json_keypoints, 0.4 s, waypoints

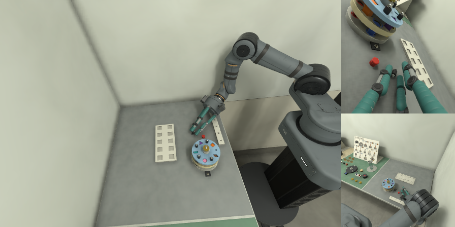R 512 -147 23, 70 61 -38, 28 25 93, 27. Base. Camera 597 338 711, 3 -67 -74, -100 5 -9
{"arm": {"points": [428.4, -220.8, 68.0, 505.3, -153.1, 1.0, 518.5, -141.2, 45.0]}, "base": [0.0, 0.0, 0.000]}

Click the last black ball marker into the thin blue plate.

{"arm": {"points": [427.8, -220.1, 62.1, 507.6, -150.6, 3.8, 515.5, -143.5, 29.8]}, "base": [0.0, 0.1, 0.000]}
